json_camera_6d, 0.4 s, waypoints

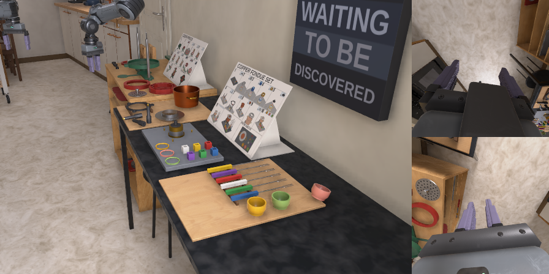R -556 -342 1840, 0 91 42, -64 32 -69, 26. L -994 -476 1947, -1 91 41, 100 -1 3, 94. Base. Camera 633, 1 -91 -41
{"right": {"position": [-0.556, -0.342, 1.840], "rotation": [0.764, 0.273, -0.584, -0.645, 0.319, -0.695], "gripper": 0.026}, "left": {"position": [-0.994, -0.476, 1.947], "rotation": [-0.029, -0.410, 0.912, 1.000, -0.007, 0.028], "gripper": 0.094}, "base": [0.000, 0.000, 0.000]}

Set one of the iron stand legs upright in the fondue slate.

{"right": {"position": [-0.485, -0.310, 1.784], "rotation": [0.895, 0.190, -0.403, -0.446, 0.376, -0.813], "gripper": 0.032}, "left": {"position": [-0.994, -0.476, 1.947], "rotation": [-0.029, -0.410, 0.912, 1.000, -0.007, 0.028], "gripper": 0.094}, "base": [0.000, 0.000, 0.000]}
